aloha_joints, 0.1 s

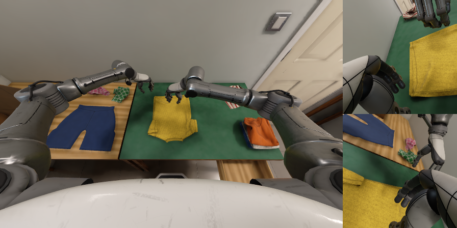R joints 54 39 -65 109 58 -57 11, 598 -13 938, -1 -3 -100, 41 91 -3, 37, tips 14 24 134, 25 77 136, 6 77 135, -11 78 131. L joints 57 47 -64 84 85 -46 -21, 720 175 911, 0 0 -100, -48 88 0, 37, tips 14 -24 134, 25 -77 135, 6 -77 135, -11 -78 131. Torso joints 809. Base. Head 0 56. Camera 128 1 1495, 55 0 -83, 0 -100 0
[0.996, 0.823, -1.118, 1.474, 1.490, -0.805, -0.360, 0.35, 0.014, -0.024, 0.134, 0.025, -0.077, 0.135, 0.006, -0.077, 0.135, -0.011, -0.078, 0.131, 0.945, 0.684, -1.137, 1.894, 1.019, -0.986, 0.194, 0.36, 0.014, 0.024, 0.134, 0.025, 0.077, 0.136, 0.006, 0.077, 0.135, -0.011, 0.078, 0.131, 0.809, 0.000, 0.000, 0.000, 0.002, 0.978]

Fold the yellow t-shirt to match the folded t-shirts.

[1.003, 0.797, -1.112, 1.431, 1.538, -0.824, -0.454, 0.36, 0.014, -0.024, 0.134, 0.025, -0.077, 0.135, 0.006, -0.077, 0.135, -0.011, -0.077, 0.131, 0.960, 0.643, -1.166, 1.923, 1.001, -0.999, 0.207, 0.36, 0.014, 0.024, 0.134, 0.025, 0.077, 0.136, 0.006, 0.077, 0.135, -0.011, 0.078, 0.132, 0.809, 0.000, 0.000, 0.000, 0.003, 0.978]
